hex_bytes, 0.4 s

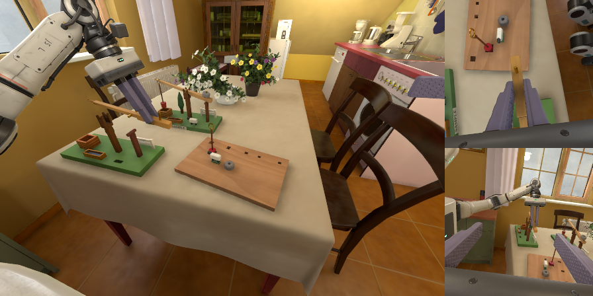R 225 64 148, -92 7 38, 38 1 92, 128. L -211 223 453, 38 92 -6, -29 6 -96, 17. Base. Camera 419, 0 60 80, 100 0 0

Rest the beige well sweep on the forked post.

80080080080080080000044A7F25D57677407D2EC8800800800
